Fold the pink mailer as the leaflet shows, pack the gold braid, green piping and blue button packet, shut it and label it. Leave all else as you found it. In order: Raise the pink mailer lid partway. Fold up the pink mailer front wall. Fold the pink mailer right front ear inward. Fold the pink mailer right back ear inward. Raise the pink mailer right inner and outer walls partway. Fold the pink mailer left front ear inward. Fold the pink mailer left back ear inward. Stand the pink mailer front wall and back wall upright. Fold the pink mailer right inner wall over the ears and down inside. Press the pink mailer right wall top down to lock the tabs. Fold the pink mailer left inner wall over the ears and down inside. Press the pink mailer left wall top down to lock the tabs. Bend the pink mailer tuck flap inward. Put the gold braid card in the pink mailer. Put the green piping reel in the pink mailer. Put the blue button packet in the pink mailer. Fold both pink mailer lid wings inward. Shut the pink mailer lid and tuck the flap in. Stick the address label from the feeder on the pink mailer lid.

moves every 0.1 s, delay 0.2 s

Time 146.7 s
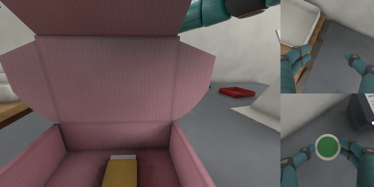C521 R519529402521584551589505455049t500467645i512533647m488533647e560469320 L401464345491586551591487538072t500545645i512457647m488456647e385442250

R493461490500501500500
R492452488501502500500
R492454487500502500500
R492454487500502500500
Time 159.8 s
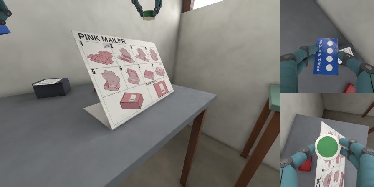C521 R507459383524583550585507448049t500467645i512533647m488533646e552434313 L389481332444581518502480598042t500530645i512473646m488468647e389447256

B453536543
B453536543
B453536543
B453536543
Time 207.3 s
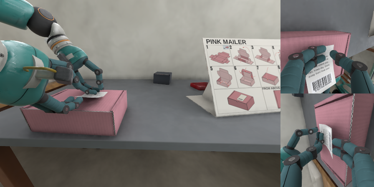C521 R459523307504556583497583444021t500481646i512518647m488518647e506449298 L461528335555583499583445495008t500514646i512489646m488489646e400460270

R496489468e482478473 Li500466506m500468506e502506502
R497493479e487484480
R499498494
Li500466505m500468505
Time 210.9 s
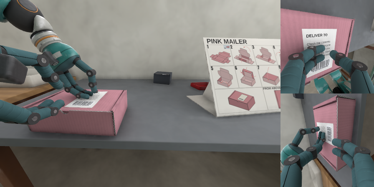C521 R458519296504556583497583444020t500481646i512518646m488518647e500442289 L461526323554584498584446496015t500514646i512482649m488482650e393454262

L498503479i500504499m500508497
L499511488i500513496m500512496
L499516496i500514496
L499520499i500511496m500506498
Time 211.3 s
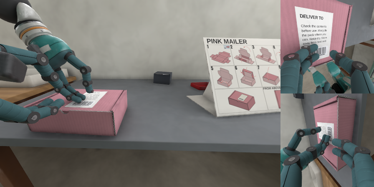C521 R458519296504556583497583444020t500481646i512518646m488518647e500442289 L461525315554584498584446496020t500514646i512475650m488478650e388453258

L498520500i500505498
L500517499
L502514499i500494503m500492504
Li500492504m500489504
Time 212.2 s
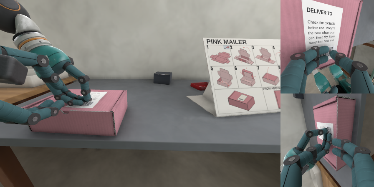C521 R458519296504556583497583444020t500481646i512518646m488518647e500442289 L459530315553585499584447496002t500514646i512495643m488495643e388455258

R532491501489500501500t500481500i500519500m500519500 L504492499i500481507m500479507e501495500
R540489501487500501500 L496482499i500482506m500481506e498489495
R541489500487500501500 L485473500t500503500i500484503m500483503e493488489
R540489499487500501500i500505500 L474468498t500512500i500490498m500490498e488487482
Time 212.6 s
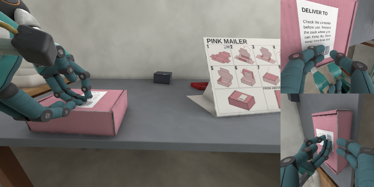C521 R470516295503566575497575434052t500465646i512533647m488533647e511437297 L459526314554584497584446496018t500514646i512480650m488478650e388452257

R540489499487500500500m500502500 L465469495t500517500i500492497m500493497e485487477
R540490500487501500500 L458472493i500496497m500497497e484490475
R540490500487501500500 L455475492i500498498m500499498e484493475
R540490499487500500500 L455480492e486496476
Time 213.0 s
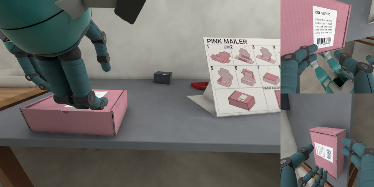C521 R487511295502579561496561421059t500461646i512538647m488537647e532431307 L445512312554584498584445496042t500528646i512470648m488469648e382447248

R538491499488500500500 L460486492e489498480
R524494500492500500500 L475493496
hold
L499502500
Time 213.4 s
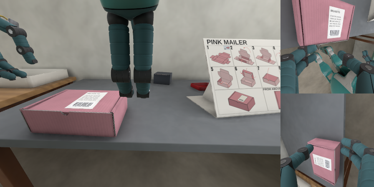C521 R501508295502588548496548413059t500461646i512538647m488538647e551429311 L430506309555584498584445496045t500531646i512470647m488469647e378447240

R499501500500501500500
R500500500
hold
hold
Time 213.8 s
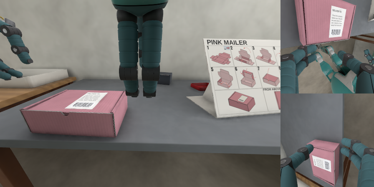C521 R502508295502588547496547412059t500461646i512538647m488538647e555429311 L429506309555584497584445496045t500531646i512470647m488469647e378447239

hold
hold
hold
hold
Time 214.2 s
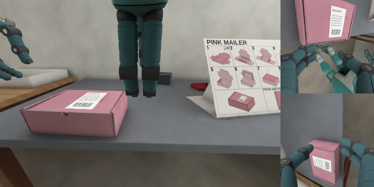C521 R502508295502588547496547412059t500461646i512538647m488538647e555429311 L429507309555584497584445496045t500531646i512470647m488469647e378446239

hold
hold
hold
hold
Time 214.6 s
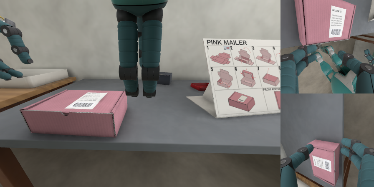C521 R502508295502588547496547412059t500461646i512538647m488538647e555429311 L429507309555584497584445496045t500531646i512470647m488469647e378447239

done
